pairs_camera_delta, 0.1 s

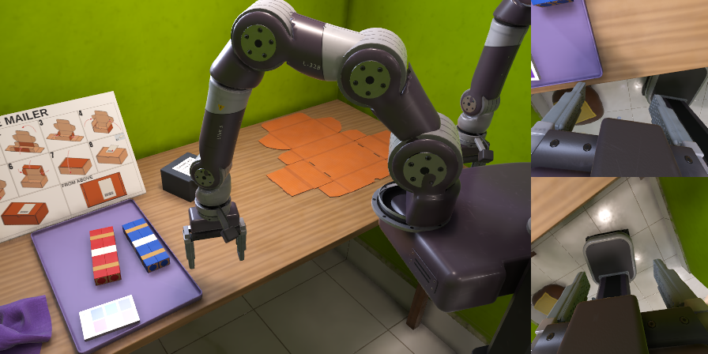R 478 14 1149, -2 83 56, 97 -13 22, 94. L -104 167 960, -2 83 56, 97 -13 22, 94. Base. Camera 790, 2 -83 -56

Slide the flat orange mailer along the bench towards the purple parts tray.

R: position x=+0 y=+0 z=-1 | L: position x=+0 y=+0 z=+0
